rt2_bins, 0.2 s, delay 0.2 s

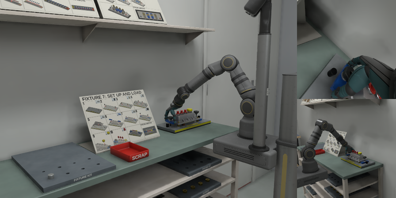R 544 121 57, 0 -1 -100, 99 -12 0, 74, tips 14 -3 104, 18 84 104, 3 84 105. Base. Camera -634 1307 463, 75 -64 -16, -65 -76 -1

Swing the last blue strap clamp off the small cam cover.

0 128 128 126 128 127 130 67 127 127 128 128 127 128 128 128 128 128 128 128
